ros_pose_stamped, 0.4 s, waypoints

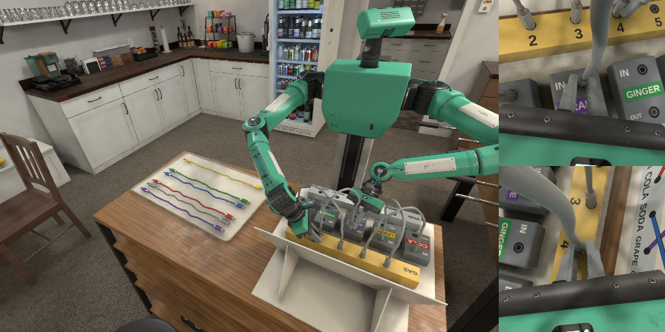R 694 11 70, -20 57 -80, 95 32 -1, 14. L 584 104 70, 58 -21 -79, -36 -93 -1, 14. Base. Camera 1287 115 775, -70 -42 -57, -48 87 -5
right_pose: {position: {x: 0.6940, y: 0.0111, z: 0.0695}, orientation: {x: -0.553, y: -0.769, z: -0.182, w: 0.263}}
right_gripper: {position: 0.0136}
left_pose: {position: {x: 0.5843, y: 0.1043, z: 0.0697}, orientation: {x: 0.930, y: -0.174, z: 0.319, w: 0.055}}
left_gripper: {position: 0.0136}
base: {forward: 0.0000, left: 0.0000, turn_left: 0.000}

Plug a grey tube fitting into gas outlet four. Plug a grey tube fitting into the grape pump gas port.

right_pose: {position: {x: 0.6935, y: 0.0108, z: 0.0694}, orientation: {x: -0.554, y: -0.769, z: -0.182, w: 0.262}}
right_gripper: {position: 0.0266}
left_pose: {position: {x: 0.5845, y: 0.1044, z: 0.0698}, orientation: {x: 0.930, y: -0.174, z: 0.319, w: 0.055}}
left_gripper: {position: 0.0266}
base: {forward: 0.0001, left: 0.0000, turn_left: 0.000}
